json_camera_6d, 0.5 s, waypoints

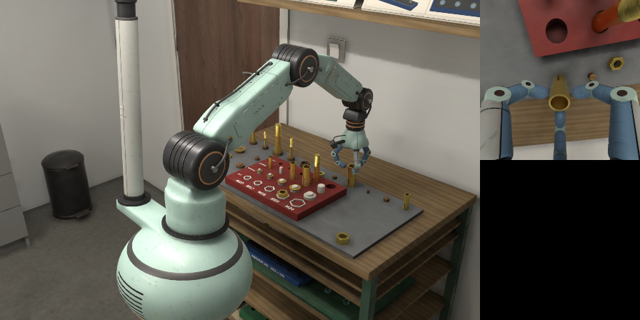R 375 31 1707, 3 90 44, -2 -44 90, 41, tips 0 -29 132, 25 14 132, -25 15 133. Base. Camera 1681, -3 -90 -44
{"arm": {"position": [0.375, 0.031, 1.707], "rotation": [-0.999, 0.036, -0.005, -0.020, -0.437, 0.899], "gripper": 0.041, "thumb": [0.000, -0.029, 0.132], "index": [0.025, 0.014, 0.132], "middle": [-0.025, 0.015, 0.133]}, "base": [0.000, 0.000, 0.000]}

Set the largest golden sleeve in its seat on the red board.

{"arm": {"position": [0.375, 0.037, 1.710], "rotation": [-0.999, 0.036, -0.004, -0.020, -0.438, 0.899], "gripper": 0.026, "thumb": [0.000, -0.022, 0.132], "index": [0.017, 0.010, 0.132], "middle": [-0.017, 0.010, 0.133]}, "base": [0.000, 0.000, 0.000]}
